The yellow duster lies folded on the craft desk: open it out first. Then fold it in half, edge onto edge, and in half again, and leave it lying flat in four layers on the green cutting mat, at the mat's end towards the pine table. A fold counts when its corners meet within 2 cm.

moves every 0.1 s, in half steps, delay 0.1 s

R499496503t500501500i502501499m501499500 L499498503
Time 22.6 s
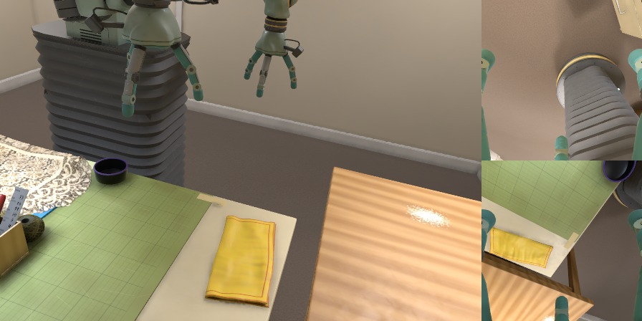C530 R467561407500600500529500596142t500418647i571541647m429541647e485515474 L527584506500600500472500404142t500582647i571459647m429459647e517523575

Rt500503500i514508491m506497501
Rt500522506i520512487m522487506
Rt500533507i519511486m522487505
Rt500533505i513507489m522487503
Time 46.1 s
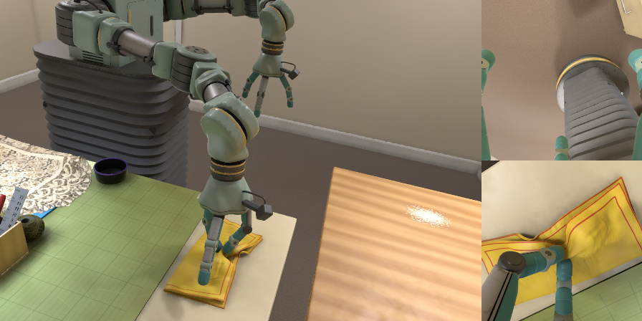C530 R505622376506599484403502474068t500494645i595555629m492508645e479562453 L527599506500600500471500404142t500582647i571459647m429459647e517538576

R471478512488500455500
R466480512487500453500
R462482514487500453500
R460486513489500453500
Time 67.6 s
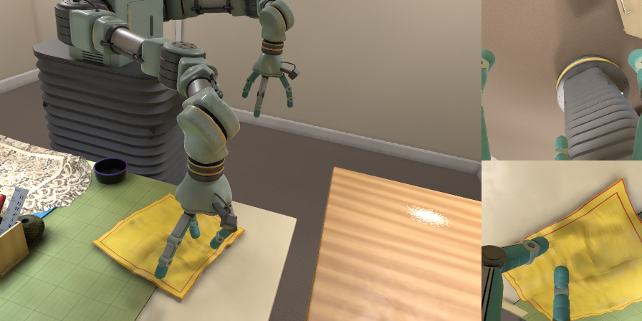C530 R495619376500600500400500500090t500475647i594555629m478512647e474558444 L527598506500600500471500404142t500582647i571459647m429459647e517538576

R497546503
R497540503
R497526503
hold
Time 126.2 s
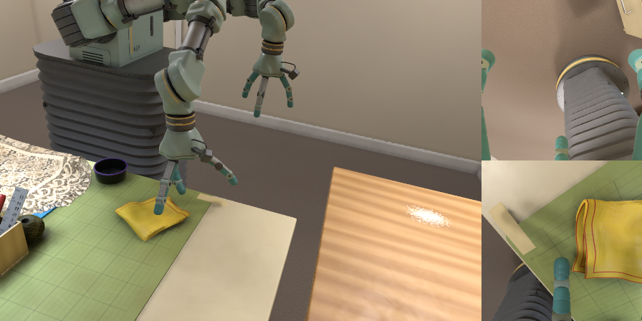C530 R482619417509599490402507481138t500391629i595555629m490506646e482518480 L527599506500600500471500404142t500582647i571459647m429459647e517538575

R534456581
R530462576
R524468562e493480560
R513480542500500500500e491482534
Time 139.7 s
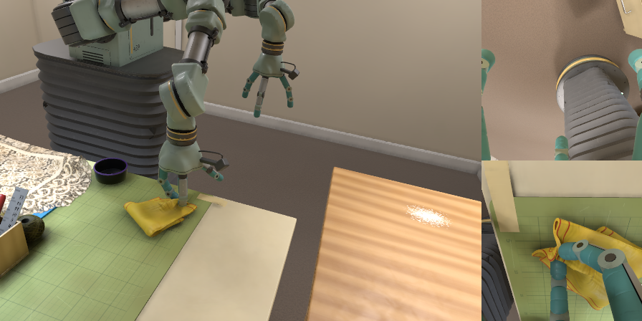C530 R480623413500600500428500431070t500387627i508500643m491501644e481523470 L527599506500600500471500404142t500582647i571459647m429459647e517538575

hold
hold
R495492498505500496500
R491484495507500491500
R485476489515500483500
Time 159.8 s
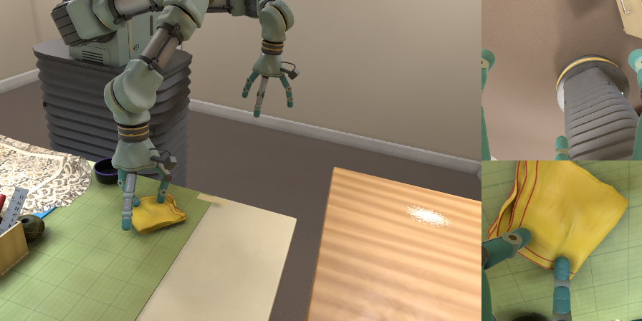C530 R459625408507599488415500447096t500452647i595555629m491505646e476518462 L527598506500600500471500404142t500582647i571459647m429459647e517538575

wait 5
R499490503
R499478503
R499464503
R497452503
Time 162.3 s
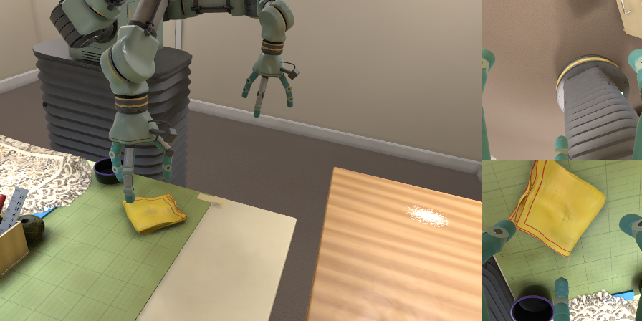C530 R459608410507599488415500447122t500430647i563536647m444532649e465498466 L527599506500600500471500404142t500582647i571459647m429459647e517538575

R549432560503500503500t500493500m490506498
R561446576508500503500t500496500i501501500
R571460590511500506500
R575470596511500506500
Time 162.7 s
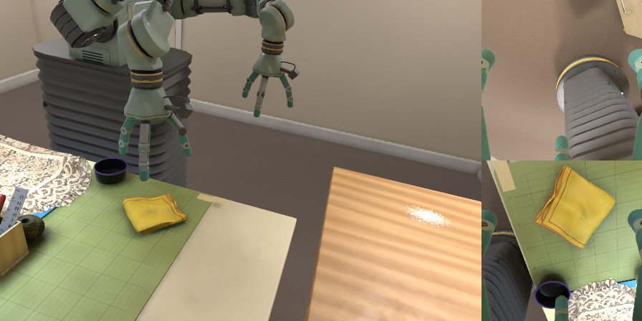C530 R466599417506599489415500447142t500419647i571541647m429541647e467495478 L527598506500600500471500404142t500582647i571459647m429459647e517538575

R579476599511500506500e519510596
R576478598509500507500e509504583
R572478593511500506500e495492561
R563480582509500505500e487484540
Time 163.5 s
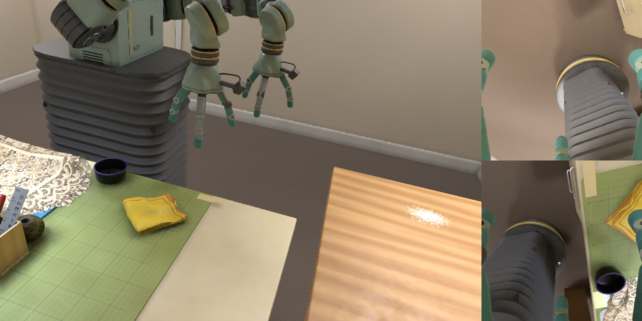C530 R487592444500600499415499447142t500417647i571541647m429541647e467492499 L527599506500600500471500404142t500582647i571459647m429459647e517538575

hold
hold
hold
hold
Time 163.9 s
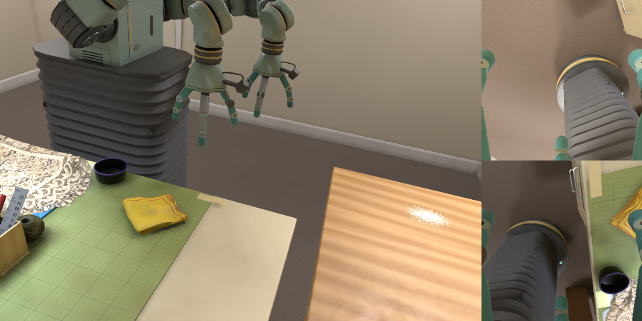C530 R488592446500600500415500447142t500417647i571541647m429541647e467492499 L527599506500600500471500404142t500582647i571459647m429459647e517538575

hold
hold
hold
hold
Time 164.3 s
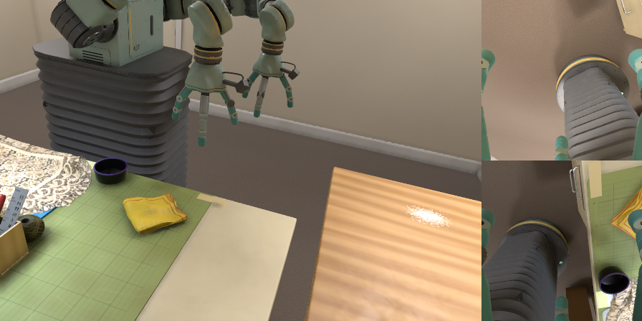C530 R488592446500600500415500447142t500417647i571541647m429541647e467492499 L527599506500600500471500404142t500582647i571459647m429459647e517538575

hold
hold
hold
hold
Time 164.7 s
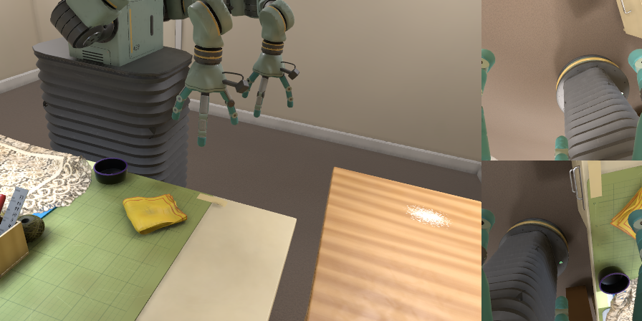C530 R488592446500600500415500447142t500417647i571541647m429541647e467492499 L527599506500600500471500404142t500582647i571459647m429459647e517538575

done
